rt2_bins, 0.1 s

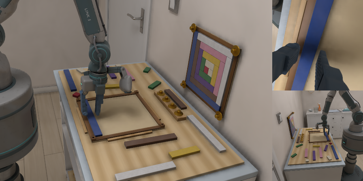R 390 -128 849, -6 0 -100, 100 2 -6, 34. Base. Camera 172 -997 1446, 35 80 -49, 93 -37 6

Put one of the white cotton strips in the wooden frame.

0 131 114 132 127 127 147 159 128 128 128
